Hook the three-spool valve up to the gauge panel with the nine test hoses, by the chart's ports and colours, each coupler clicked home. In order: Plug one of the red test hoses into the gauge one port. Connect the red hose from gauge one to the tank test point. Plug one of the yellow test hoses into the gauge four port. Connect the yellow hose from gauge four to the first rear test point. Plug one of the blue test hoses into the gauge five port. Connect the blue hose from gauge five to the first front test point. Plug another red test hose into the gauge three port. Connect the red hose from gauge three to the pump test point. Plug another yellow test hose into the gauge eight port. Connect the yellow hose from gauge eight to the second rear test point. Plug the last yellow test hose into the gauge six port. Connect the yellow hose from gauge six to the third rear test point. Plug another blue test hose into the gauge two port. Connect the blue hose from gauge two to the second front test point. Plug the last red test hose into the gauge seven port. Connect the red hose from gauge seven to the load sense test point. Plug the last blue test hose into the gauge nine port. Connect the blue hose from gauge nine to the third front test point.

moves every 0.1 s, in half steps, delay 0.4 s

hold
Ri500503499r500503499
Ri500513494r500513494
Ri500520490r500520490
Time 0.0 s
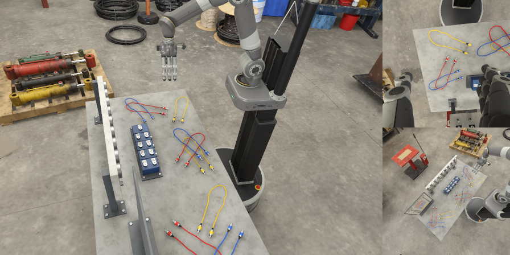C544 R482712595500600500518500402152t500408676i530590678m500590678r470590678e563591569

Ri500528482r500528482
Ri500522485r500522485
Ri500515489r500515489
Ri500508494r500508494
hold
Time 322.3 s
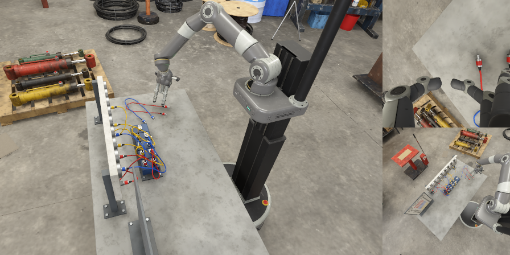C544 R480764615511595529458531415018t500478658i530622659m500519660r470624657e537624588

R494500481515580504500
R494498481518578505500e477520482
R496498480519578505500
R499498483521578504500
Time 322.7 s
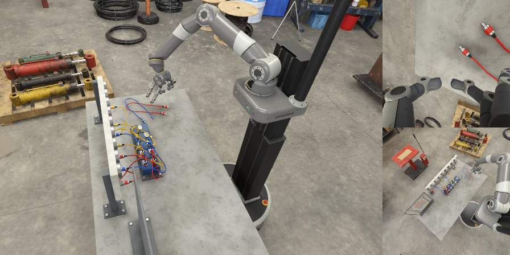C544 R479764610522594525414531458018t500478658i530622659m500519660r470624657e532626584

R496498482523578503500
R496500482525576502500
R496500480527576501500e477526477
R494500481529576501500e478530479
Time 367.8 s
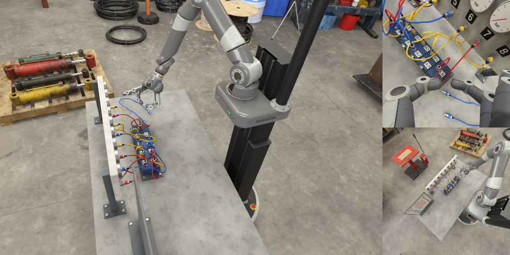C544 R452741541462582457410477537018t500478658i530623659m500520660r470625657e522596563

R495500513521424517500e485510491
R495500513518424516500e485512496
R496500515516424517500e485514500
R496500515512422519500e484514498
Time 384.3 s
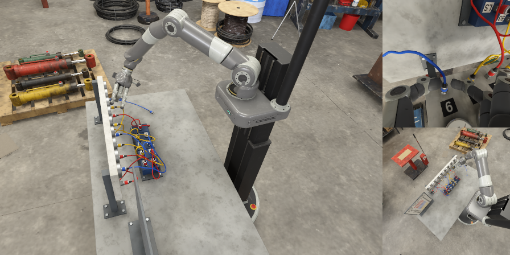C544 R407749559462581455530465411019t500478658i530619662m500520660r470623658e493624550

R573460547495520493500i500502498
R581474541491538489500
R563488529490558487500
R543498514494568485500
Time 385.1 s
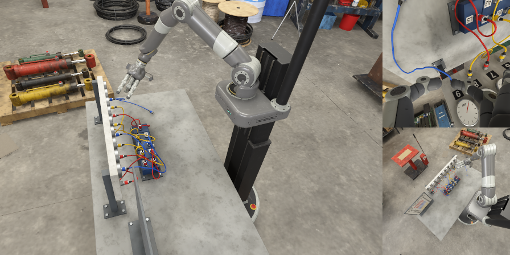C544 R425740569454582466494459409018t500478658i530625657m500520660r470624657e503608552

R521500504503560488500
R519500505504558489500
R519502505507556491500
R518502505506550493500
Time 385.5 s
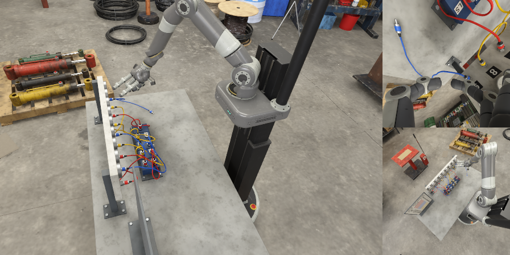C544 R430740571450586489448460425018t500478658i530625657m500520660r470624657e507599545

R514504503504538494500e508494503
R508502503505528496500e518494542
R505498507505526496500e518496542
R508500503503528497500e505500517
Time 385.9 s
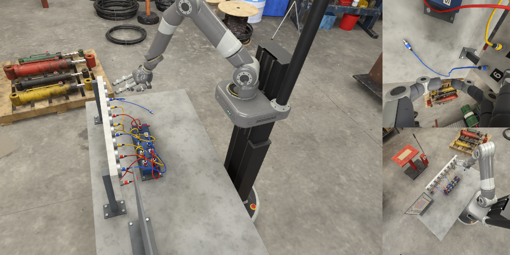C544 R435740573457589512418467454018t500478658i530625657m500520660r470624657e508594535

R517504499504542494500
R517504504506554493500
R518506505507558495500
R517508508507560495500
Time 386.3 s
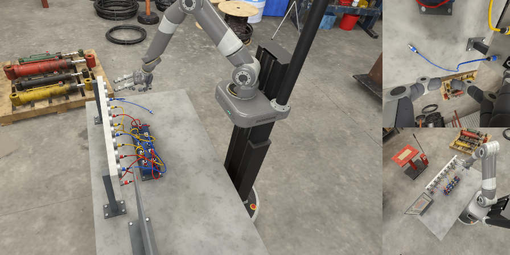C544 R437740575464590523408470474018t500478658i530625657m500520660r470624657e511593540

R516508506507562495500
R516508506507564495500e471532493
R515510509507566495500
R516512511505568496500
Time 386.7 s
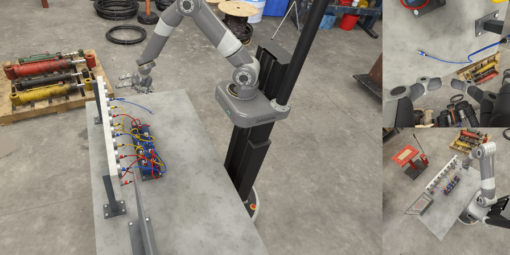C544 R442741576480590538404474512018t500478658i530625657m500520660r470624657e508595537

R513514510503568497500
R512514508503570497500
R513516510501574497500
R512518512499576498500e476558535
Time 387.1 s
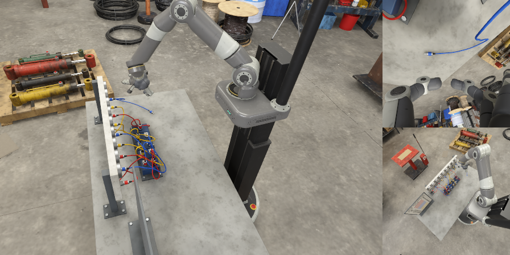C544 R446743578505589546421476556018t500478658i530625657m500520660r470624657e502601535

R512518512497578497500
R513518514493580494500
R513522514491580493500
R512530512488580492500
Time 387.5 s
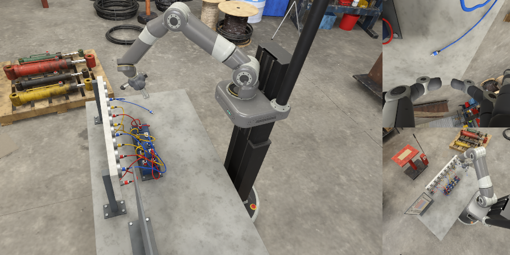C544 R450746580530588537462476589018t500478658i530625657m500520660r470624657e495612537

R515544515485576491500
R516560517484566489500e507602571
R513574510491538493500e503594551
R506576504
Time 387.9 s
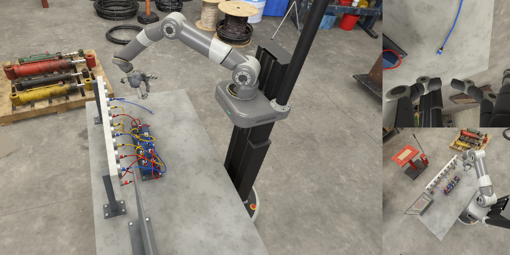C544 R453751581548587507521481596018t500478658i530625657m500520660r470624657e491626547

R502556499
R502536499
R501518502501500502500
R501508502
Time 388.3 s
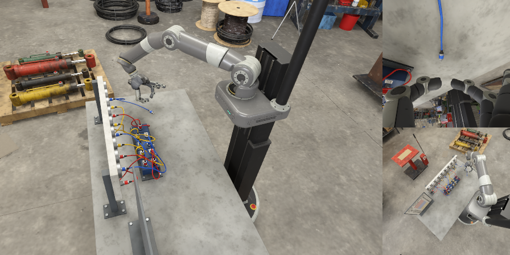C544 R455765583551584480555486582018t500478658i530625657m500520660r470624657e491647560

hold
R500502500
hold
hold
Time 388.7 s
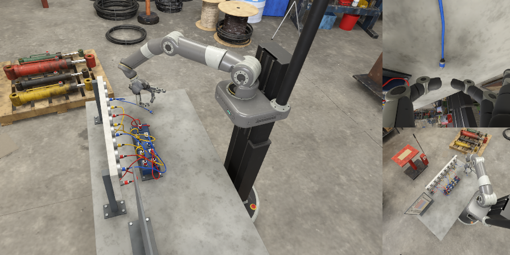C544 R456772583551584480555486582018t500478658i530625657m500520660r470624657e491655561

hold
R500502500
R500520500
R500542500500502500500
R499556498
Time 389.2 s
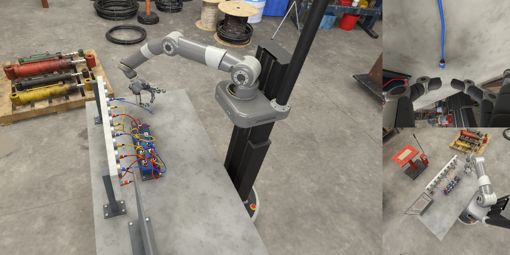C544 R456772583551584480555486582018t500478658i530625657m500520660r470624657e491655561

R498556501500502500500
R500546500
R500532500
R500516500
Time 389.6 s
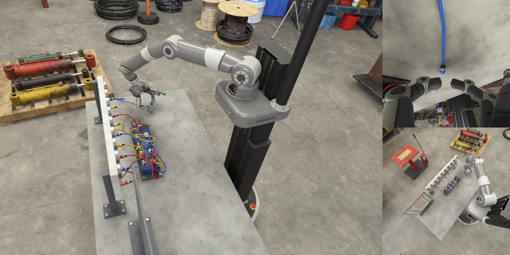C544 R455778583551584480556486582018t500478658i530625657m500520660r470624657e491660561

hold
Rt500504501m500495500
hold
Rm500495500
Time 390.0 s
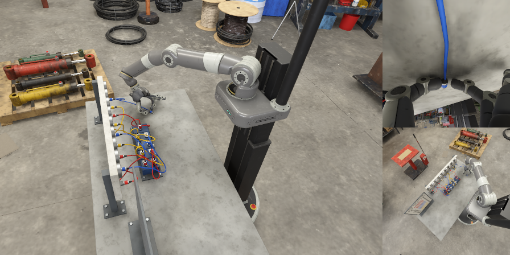C544 R455787583551584479556486581018t500479657i530625657m500520660r470624657e491671560

Rt500503501m500495500
Rt500503501m500495500
R503504501t500501499i500499501m500495497r500500501
Rt500508495i500495505m500484490r500495504
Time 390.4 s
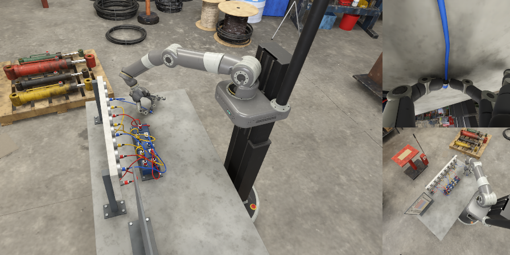C544 R455787583550584479556486581011t500482657i530625657m500516660r470624657e491671560

Rt500514490i500493506m500474481r500493506
R503500501t500517489i500493506m500472479r500493506
R503492501t500518489i500490508m500470479r500492506
R503482501t500519488i500493505r500492506
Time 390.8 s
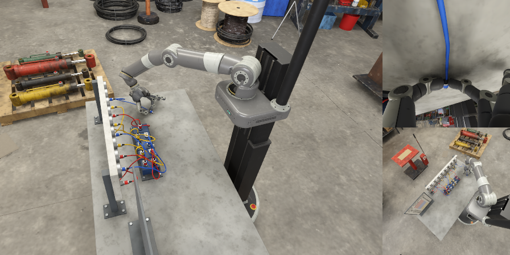C544 R455787583550584479556486581008t500483658i530625657m500514661r470624657e491671560

R500472500t500516490i500493505m500474483r500492506
R500462500t500514492i500493504m500480488r500492505
R500450500t500510494i500494504m500485492r500492505
R500440500t500511493m500485491r500492505
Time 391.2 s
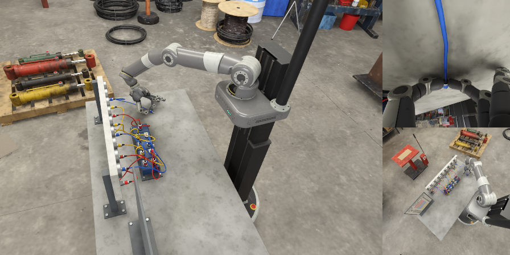C544 R455786583550584479556486581008t500482658i530613666m500513660r470615664e491670560

R500440500i500496502r500492505
R502450499i500500499r500492504
R501466497i500501499m500485491
R499482498t500510493i500498501m500486492e505488507
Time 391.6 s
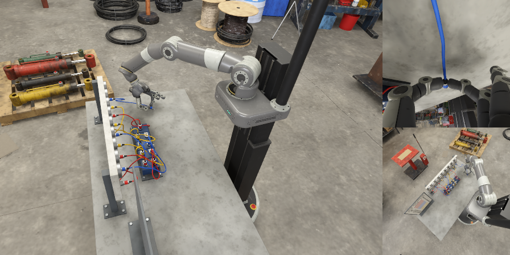C544 R455777583550584479556486581008t500482659i530606672m500513660r470606671e491661561

Ri500494503r500497501e505498507
R501498502i500495502r500497501
hold
Ri500497501
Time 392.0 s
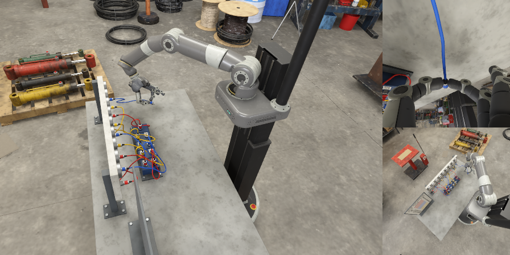C544 R455767583550584480556486581008t500482659i530604672m500513660r470597675e491651560

R500486500i500496502
R501458497
R501428487499494503500
R503406466497480503500t500511493m500485491
R505404446495464509500
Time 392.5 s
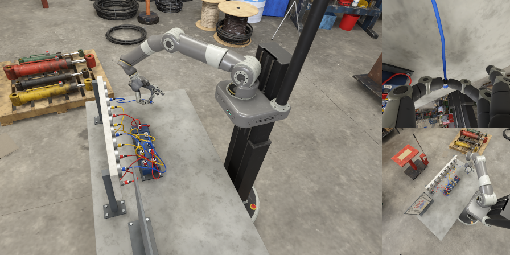C544 R455767583550584479556486581008t500482659i530599675m500513660r470594676e491650561

R505420432496452517500t500513491m500482489
R507438431500448524500t500516489m500478486
R507454436502454534500t500517488m500475484e557378465
R508466444502462540500t500519486m500472480e570386476
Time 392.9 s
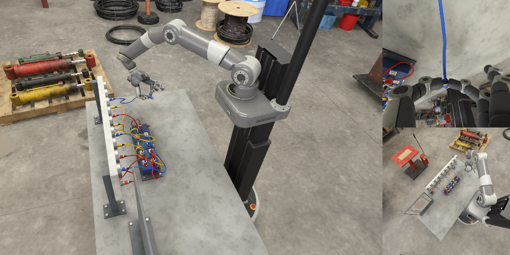C544 R456753580550585482551488585008t500482659i530595676m500513660r470594676e493636558

R510474448499464544500t500520486m500471480e577402491
R509480446497464547500t500521486e580414498
R508484444493466549500m500470480e580428502
R509490441489466550500m500470479e576446515
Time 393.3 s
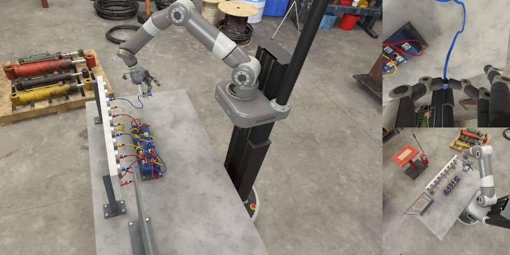C544 R456739566536593498519495598008t500482659i530595676m500513661r470594676e502608548

R508494442487466551500
R506498443484472553500
R501502443481480552500
R498506446482490549500
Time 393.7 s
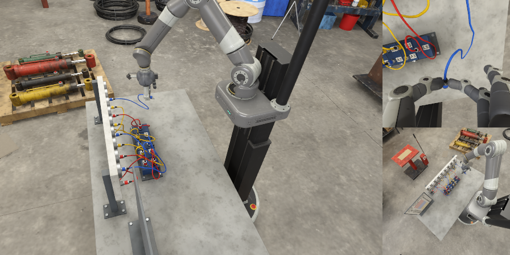C544 R458735554502600502492498600007t500483659i530595676m500514661r470594676e518589546

R495510448481496547500
R493514449481500547500e502564600
R494516450483502547500e491586604
R495518452485502546500e480606600
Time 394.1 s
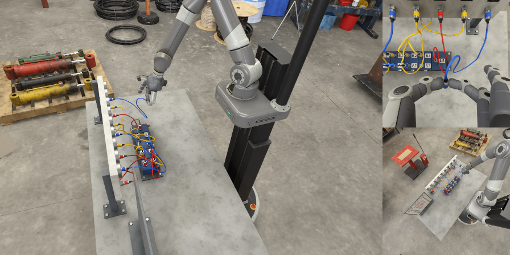C544 R458734541465593489471501596007t500483659i530595676m500514662r470594676e531584555

R496520450484502544500e467620584
R499544444485502535500e433630551
R507572440489502524500e406638515
R511580456496500515500e424626505
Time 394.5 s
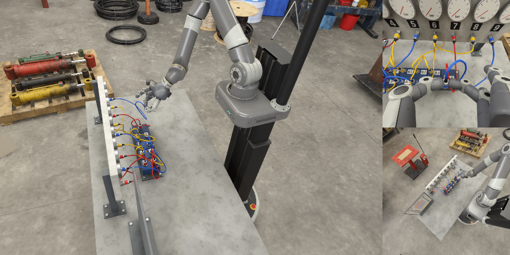C544 R456736529436574478469501595007t500483659i530595676m500514662r470594676e531595572

R514572477e455598507
R514552492e480566509
R507532497t500519487i500499500m500470479
R501518497t500517488m500473482
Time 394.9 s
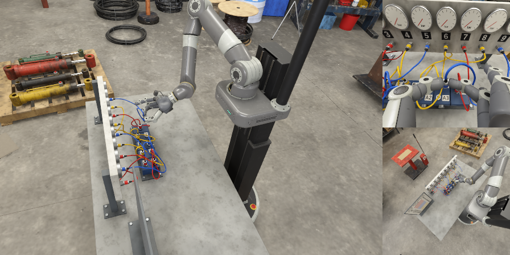C544 R456744516419553473469502595007t500483659i530595676m500514662r470594676e518621582

R499508498t500514490i500496501m500478486r500496502
R500504500t500511493i500496502m500483490r500495502
Rt500510493i500498501m500484490r500498501
Ri500501500r500501500
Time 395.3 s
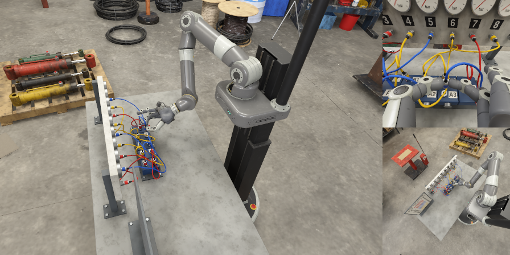C544 R459756513418550473469501595007t500483659i530595677m500514662r470594676e512637584

hold
Ri500503499r500502499
hold
hold
